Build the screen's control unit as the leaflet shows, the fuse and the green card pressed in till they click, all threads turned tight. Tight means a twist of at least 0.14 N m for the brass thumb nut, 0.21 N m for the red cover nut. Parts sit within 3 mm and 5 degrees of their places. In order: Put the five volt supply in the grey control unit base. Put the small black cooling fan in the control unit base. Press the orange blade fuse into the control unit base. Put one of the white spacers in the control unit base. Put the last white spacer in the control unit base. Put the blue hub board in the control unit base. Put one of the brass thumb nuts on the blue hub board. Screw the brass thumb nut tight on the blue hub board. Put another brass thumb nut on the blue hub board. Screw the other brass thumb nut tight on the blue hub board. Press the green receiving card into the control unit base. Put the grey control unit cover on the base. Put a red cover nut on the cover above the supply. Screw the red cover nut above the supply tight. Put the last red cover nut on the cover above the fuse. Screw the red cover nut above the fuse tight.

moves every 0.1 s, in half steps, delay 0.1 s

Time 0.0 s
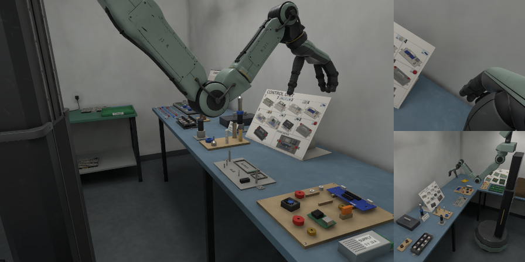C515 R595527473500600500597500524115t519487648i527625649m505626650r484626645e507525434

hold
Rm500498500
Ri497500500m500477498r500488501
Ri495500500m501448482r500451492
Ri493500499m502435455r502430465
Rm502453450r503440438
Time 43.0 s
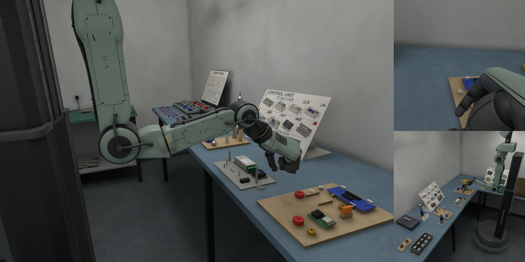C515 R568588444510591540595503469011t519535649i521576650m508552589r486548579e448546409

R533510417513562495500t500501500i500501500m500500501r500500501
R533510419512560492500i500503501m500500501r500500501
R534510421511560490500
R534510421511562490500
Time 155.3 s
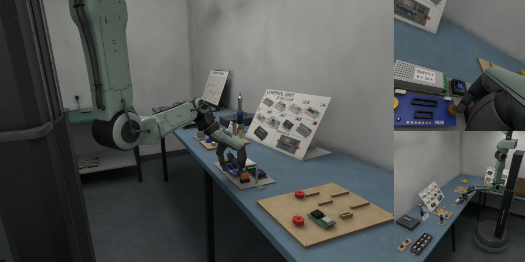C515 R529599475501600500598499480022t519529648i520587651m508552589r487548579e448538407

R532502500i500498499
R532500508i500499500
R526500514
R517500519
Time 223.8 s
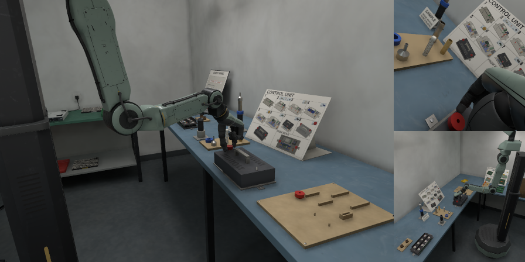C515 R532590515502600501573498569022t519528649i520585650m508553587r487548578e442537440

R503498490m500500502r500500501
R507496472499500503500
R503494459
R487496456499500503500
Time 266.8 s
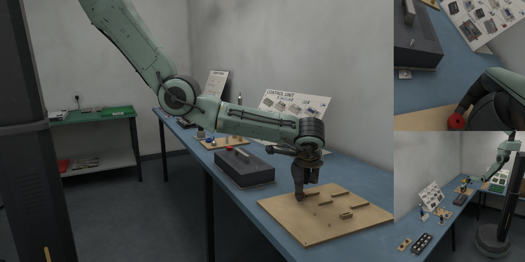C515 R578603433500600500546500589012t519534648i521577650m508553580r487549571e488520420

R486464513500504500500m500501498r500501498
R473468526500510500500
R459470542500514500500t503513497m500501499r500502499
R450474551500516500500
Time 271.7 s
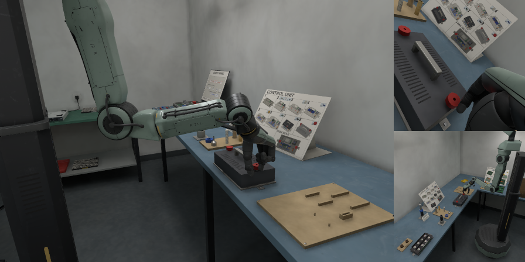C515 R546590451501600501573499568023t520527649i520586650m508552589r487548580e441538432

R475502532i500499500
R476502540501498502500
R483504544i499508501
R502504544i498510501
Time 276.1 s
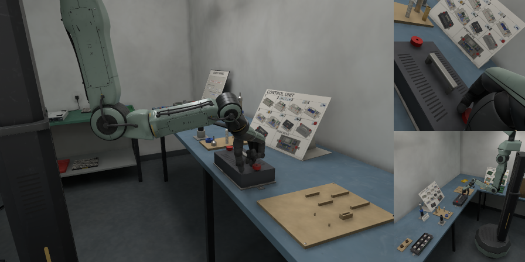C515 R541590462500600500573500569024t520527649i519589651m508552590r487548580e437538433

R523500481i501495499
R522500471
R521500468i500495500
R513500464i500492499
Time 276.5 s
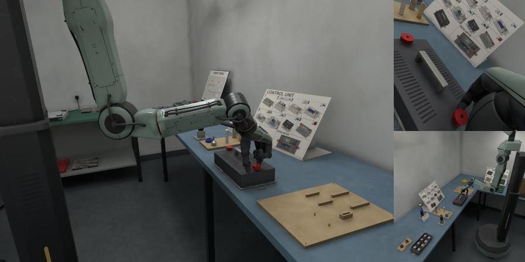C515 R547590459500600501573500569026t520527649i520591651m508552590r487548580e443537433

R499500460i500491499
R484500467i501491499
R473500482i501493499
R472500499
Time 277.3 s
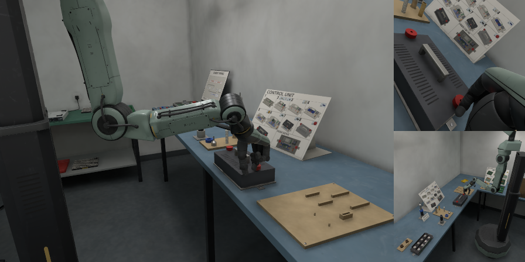C515 R542590454500600500573499568018t520527649i521576648m508552589r487548580e437538432

R501502540i498510502
R517502532i498511502
R525500519i499504500
R525500500i500501500
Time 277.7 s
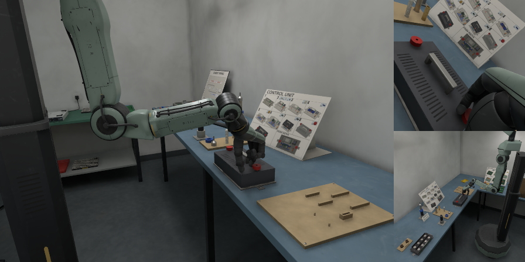C515 R542590462500600500573500569023t520527649i519586651m508552590r487548580e439538433

R523500481i500498500
R522498471i500499500
R522500465i500497499
R514502461i500493499
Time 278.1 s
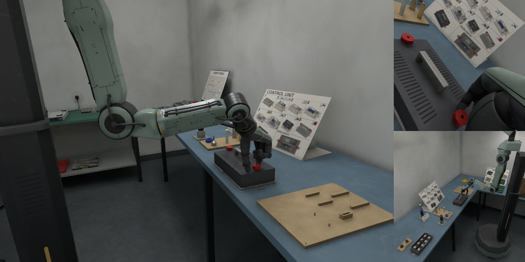C515 R547590460500600500572500569025t520527649i520590651m508552590r487548580e443537433

R499500460i500492499
R483500468i500491499
R473500484
R472500499
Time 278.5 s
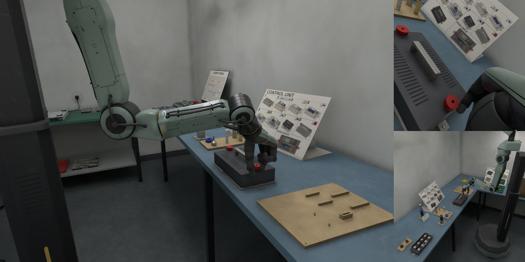C515 R548590452500600501573500569022t520527649i520584650m508552589r487548580e443537432

R474500517
R477502531i500501500
R479502537i499505500
R486504541i498509501
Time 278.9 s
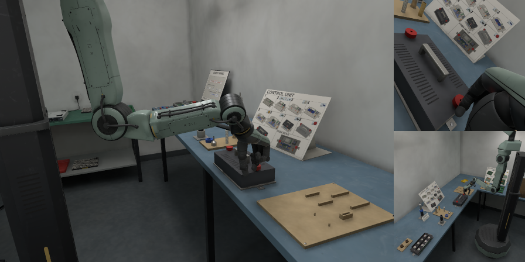C515 R542590454500600500573499568018t520527649i521575648m508552589r487548580e437538432

R502504542i498511502
R516502533i498511502
R525500517i499504501
R525500500i500499500
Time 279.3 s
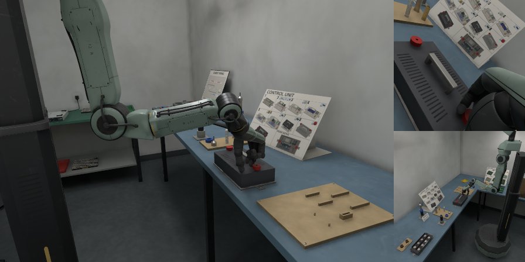C515 R542590462500600500573500569023t520527649i519587650m508552590r487548580e439538433

R524498483
R522500471
R522500465i500497499
R514500461i500493499
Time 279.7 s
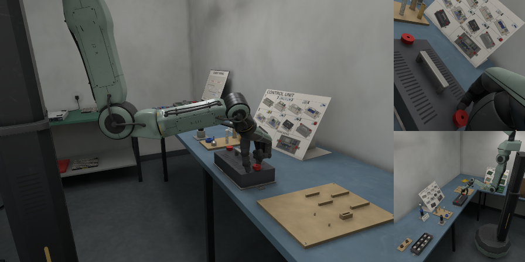C515 R547590459500600500572500569025t520527649i520591651m508552590r487548580e444537433

R499500460i500492499
R484500467i501491499
R473500482
R472500499i500496499
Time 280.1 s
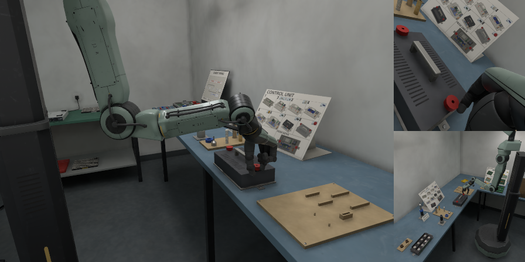C515 R548590452500600501573500569022t520527649i520584650m508552589r487548580e443537432

R474502517
R481502524i500501500
R489502517i499505501
R497504510i498508502
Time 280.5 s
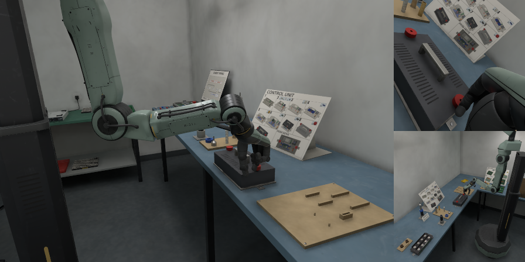C515 R542590453500600500573499568018t520527649i521576648m508552589r487548580e438538432

R500504506i498510502
Ri498512502
Ri498513502
R498504511i498515502
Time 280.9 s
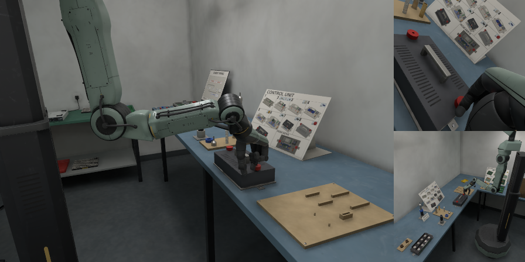C515 R542590454500600500573499568018t520527649i521577649m508552589r487548580e437538432

R490504527i497516502
R494504538i497517502
R507504540i497518502
R522502533i497516502
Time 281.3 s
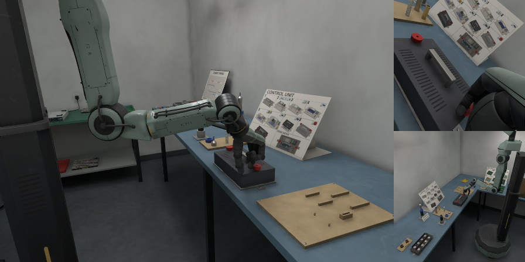C515 R539590458500600501573500569021t520527649i520581649m508552590r487548580e435538433

R529500517
R525500498i501494500
R523498480i502489499
R521498469i502489499
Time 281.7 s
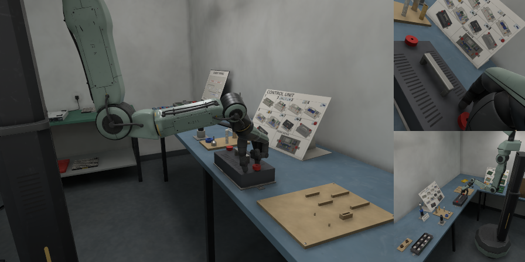C515 R545591462500600500573500569028t520527649i518596651m508552590r487548580e440538433

R521500468
R512502466i500491499
R498500463i500490498
R483500468i500490498
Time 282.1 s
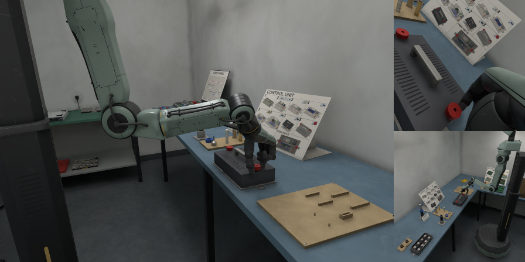C515 R549591456500600501573500569025t520527649i519590651m508552590r487548580e444537432

R473500484
R473500501i500499500
R475500519
R477502531i499503501
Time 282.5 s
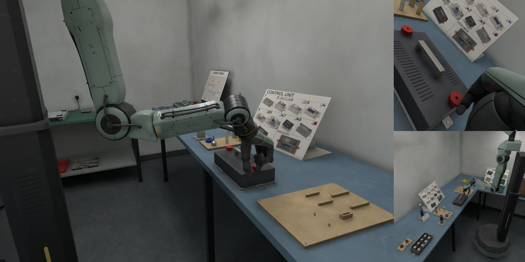C515 R544590451500600500573499568020t520527649i520580649m508552589r487548580e440538432

R480504539i499506501
R487504543i498510502
R502504542i498512502
R517502532i498512502
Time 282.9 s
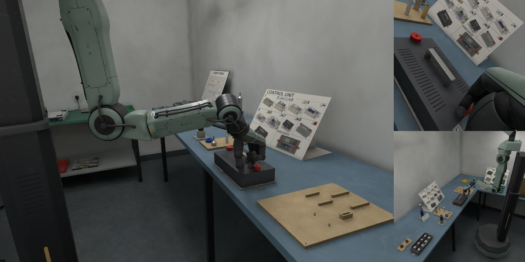C515 R540590458500600500573500568019t520527649i521578649m508552590r487548580e436538433

R527500516i499504500
R527500497i500499500
R523498481i501497499
R522498471
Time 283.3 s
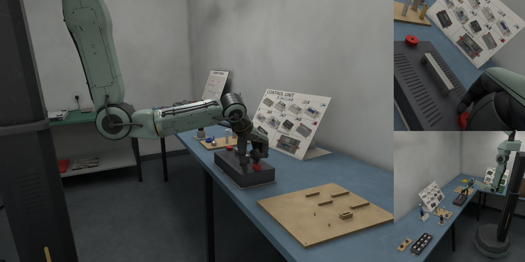C515 R545591461500600500573500569024t520527649i519587651m508552590r487548580e441538433

R522500465i500496499
R512500462i500492499
R497500461i500491499
R483500468i500491499
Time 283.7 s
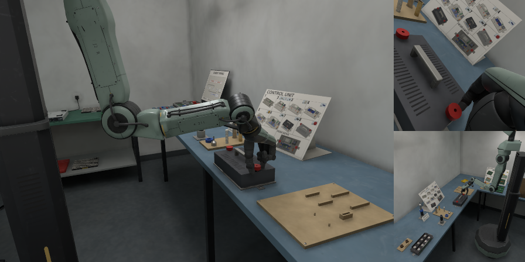C515 R549591456500600501573500569025t520527649i519590650m508552590r487548580e444537432

R473500484i500492499
R473500501i500498500
R475502519
R477502531i499502501
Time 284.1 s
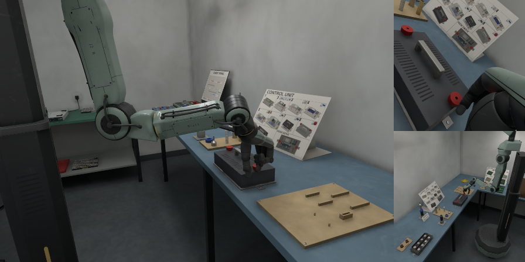C515 R544590451500600500573499568020t520527649i520580649m508552589r487548580e440538432

R478502539i499506501
R487504543i498510502
R504504541i498512502
R519502530i498512501
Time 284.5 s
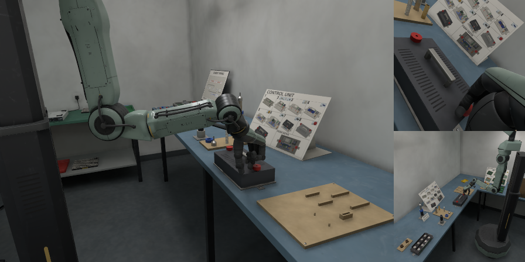C515 R540591459500600500573500569020t520527649i520581650m508552590r487548580e436538433

R524500515i500503500
R525500498i500499500
R523498481i501497500
R522498471i500498500
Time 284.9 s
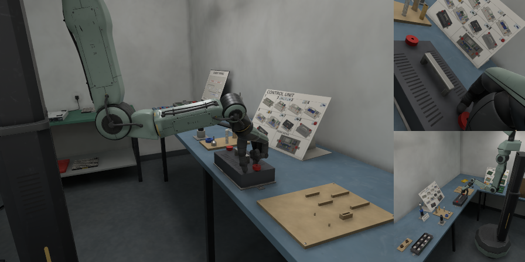C515 R545591462500600500573500569024t520527649i520587650m508552590r487548580e440538433

R522500465i500495499
R512502462
R497500461i500491498
R490500470i500491499
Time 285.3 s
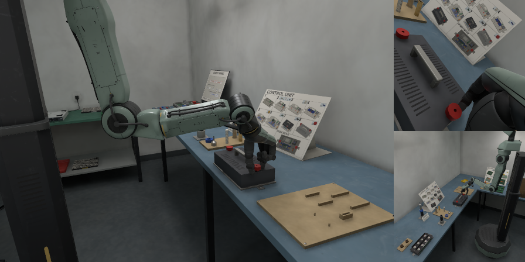C515 R549591455500600501573500569025t520527649i519589650m508552590r487548580e444537432

R489500487i500492499
Ri500499500
Ri500502500
Ri500503500
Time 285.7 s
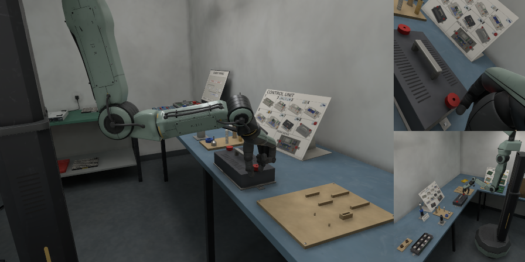C515 R547591452500600500573500569021t520527649i520581650m508552589r487548580e443537432

Ri500503501
Ri499503501
R489500498
R478500499i499501500
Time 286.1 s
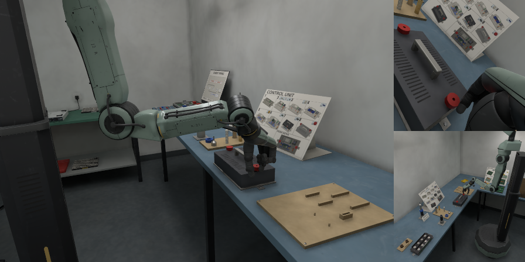C515 R547591451500600500573500569023t520527649i520585650m508552590r487548580e442537432

R474500509
R472500524
R473502539i500500499
R478502546i499506501
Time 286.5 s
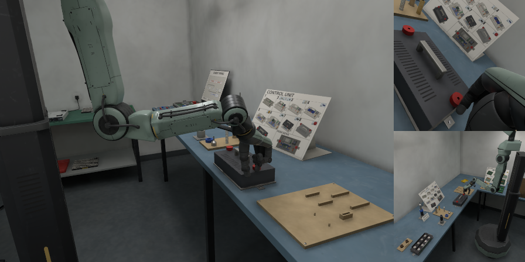C515 R543590452500600500573500568020t520527649i520580649m508552590r487548580e438538432

R493504547i498510502
R512504540i498511502
R524502521i499508501
R525500504i500500499
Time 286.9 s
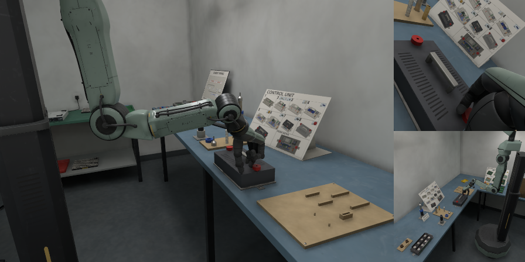C515 R541591462500600500573500569023t520527649i519586650m508552590r487548580e437538433

R523498488i501497500
R523498475
R521500468i500497500
R520502461
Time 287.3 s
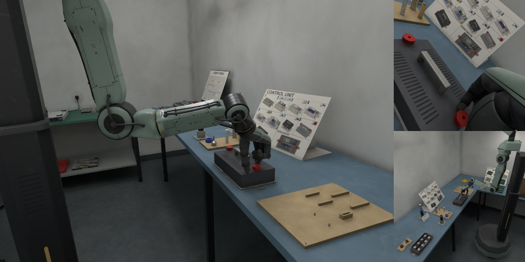C515 R546591460500600501572500569025t520527649i521589651m508552590r487548580e442537433

R508502457i499491498
R495500466i500490498
R502500493i500492499
R519500523
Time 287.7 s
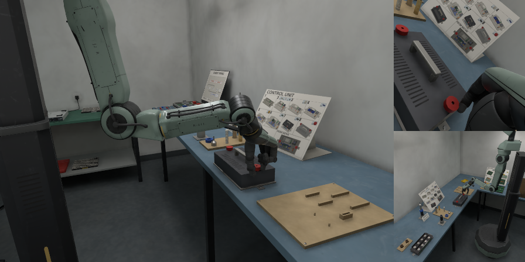C515 R548591452500600501573500569023t520527649i520585650m508552589r487548580e444537432

R521500537
R512500536i499500500
R497500528t500501500i499502500
R484498522i500503500
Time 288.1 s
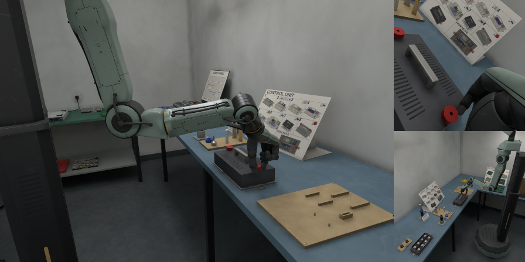C515 R552591459500600500573500569021t520527649i520581650m508552589r487548580e447537433

R486500513i500503500
hold
R502502499
hold
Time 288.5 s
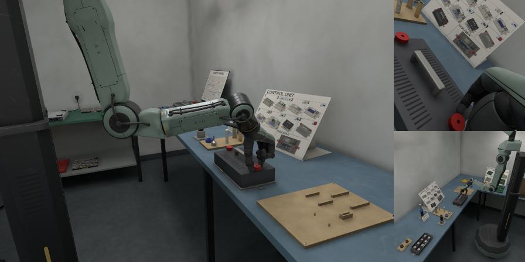C515 R549591462500600500573500569021t520528649i520584650m508552590r487548580e445537433

hold
hold
Rt500502500
R500500500t500506500i500497501
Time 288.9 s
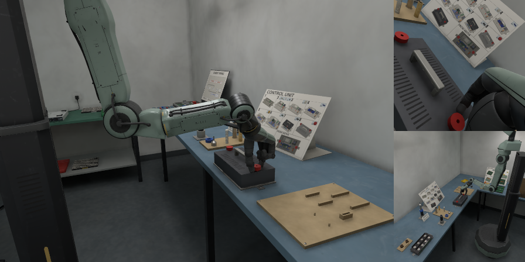C515 R550591462500600500573500569021t520528649i520584650m508552590r487548580e445537433

hold
Rt500505500i500496500
Rt499500500i501493500
Ri501493500
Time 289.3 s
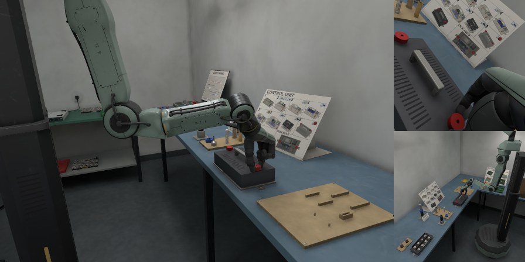C515 R550591461500600500573500569015t520533649i520581650m508552590r487548580e445537433

R500500500t500501500i500499500
R500500500500504500500t501512497i501489496m500500498r500500498
R499500498500520500500t502524493i503479492m500499496r500500496
R500500500500536500500t503531489i505471488
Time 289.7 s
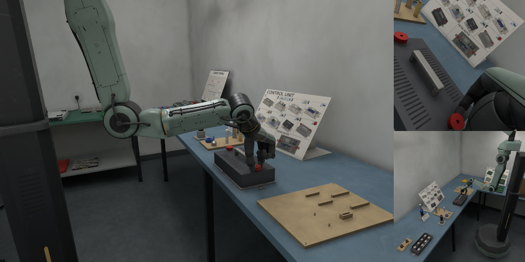C515 R550591462500600500574500568013t520533649i521578650m508552589r487548579e445537433

R498498501500544500500i505472489m500500496r500500496
R500498500500546500500m500500496r500500497
R500498500500546500500m500500496r500500497
R499498498497542499500t508528490i504473490m500500496r500501497
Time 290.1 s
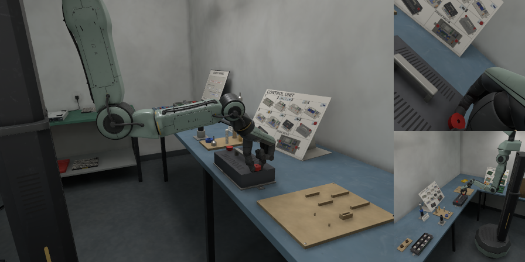C515 R550591462499600501591500542009t515536648i521576649m508552584r487548574e439538433

R499498498497526499500
Rt511528490m500500496r500501497
R499498498500502500500
Rt512528490m500501497r500501497
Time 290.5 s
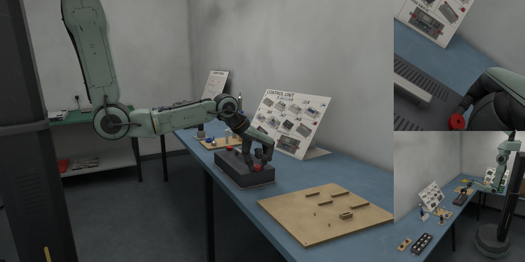C515 R550591462500600500597500523009t514536648i521576649m508552579r487549570e437538434

R499498498500504500500
R500498500500520500500
R500498500500540500500t511529490i504474490m500501499r499502499
R498498501500548500500
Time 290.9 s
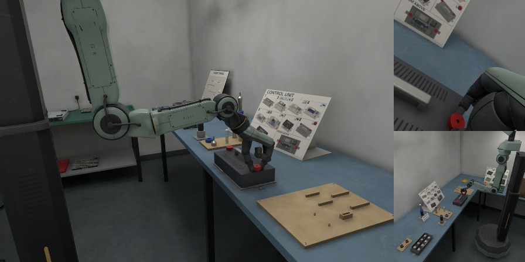C515 R550591461500600500599500517009t515536648i521576649m508553577r487550568e437538434

R498498501498546501500
R500498500498530501500
hold
Rt514529490
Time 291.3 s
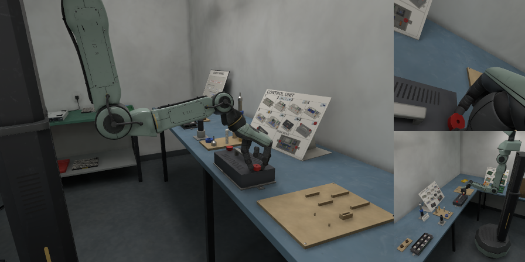C515 R550591462500600500599500487010t514536648i521575649m508554576r486552567e437538434

hold
hold
hold
R498498501
Rt515529490i504475491
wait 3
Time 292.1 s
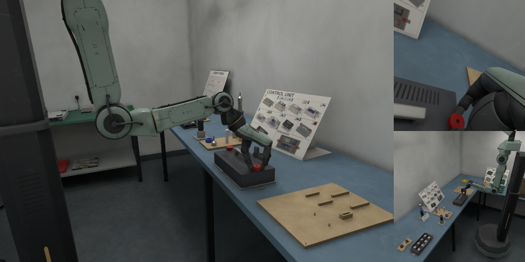C515 R550591461500600500599500486010t517536648i523576650m508554576r486552567e437538434

R499498503
R499498503501514502500
R499498503501534502500
R501498502500546500500t514529489i502473490
R501498502500550500500
